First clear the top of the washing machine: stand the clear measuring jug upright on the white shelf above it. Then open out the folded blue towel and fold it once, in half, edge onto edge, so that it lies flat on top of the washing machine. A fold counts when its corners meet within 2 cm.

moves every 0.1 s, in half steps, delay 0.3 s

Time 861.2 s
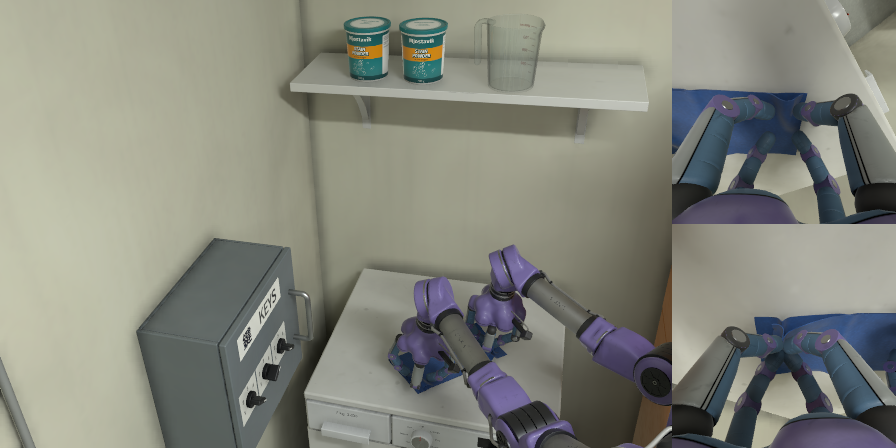C531 R579796598491598519406485530004t500486674i511500673m500510673r491498672 L533802576488598517474514404040t500529677i529500676m500470676r471500676

Lm500502500r502500500
Lt500499500
Lt500498500i499500500
Li498500500m500501500r501500500
Lt500496499i495500499m500504499r504500499
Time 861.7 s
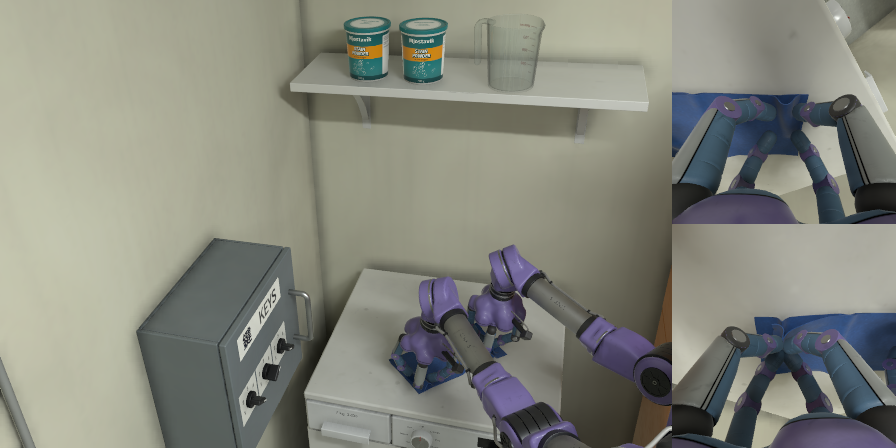C531 R579796598491598519406485530004t500486674i511500673m500510673r491498672 L534802576487598517474513404036t500528677i527500676m500472676r474500676

L502500499t500491496i487500494m500513494r513500494
L504502498t500486493i481500490m500519490r519500490
L505502497t500488494i483500491m500517491r517500491
L505500497i490500495m500510496
L505500497t500500502i500501502m500499503r499500502
L505500497t500504504i506501505m500493506r492499506
L504500498501500497500t500503503i505500504m500494504r494499505
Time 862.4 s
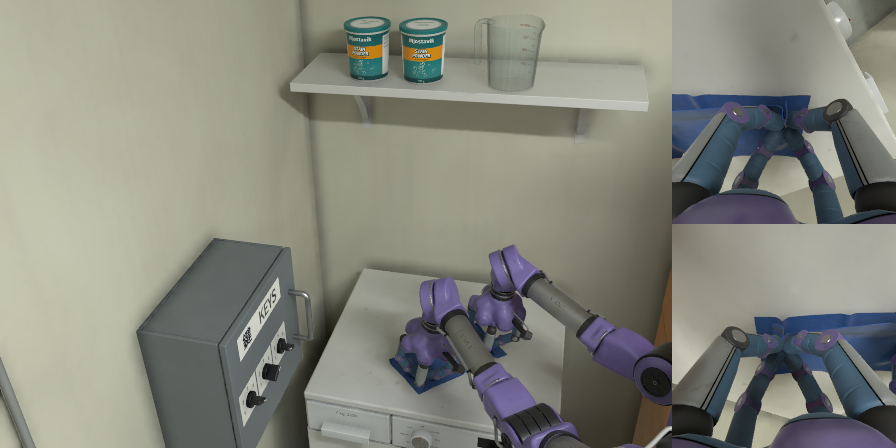C531 R579796598491598519406485530004t500486674i511500673m500510673r491498672 L535802576487598517473513404007t500515672i512499669m500489668r490501669

L504500498t500501501i502500502m500498502r497499503
Lt500499500i499500500r501500500
L504500498t500498500m500502500
L504500498501500497500i498500500
Lm500502500r502500500
